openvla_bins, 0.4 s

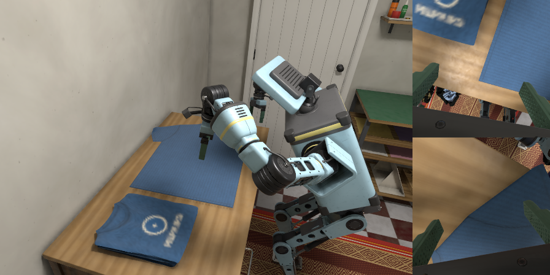R 305 -118 1693, -9 94 32, 38 33 -86, 110. L -6 33 1010, -16 81 57, 15 -55 82, 110. Base. Camera 899, 3 -85 -53

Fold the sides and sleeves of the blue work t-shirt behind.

119 152 105 133 75 103 255 128 128 128 128 128 128 255 128 128 128
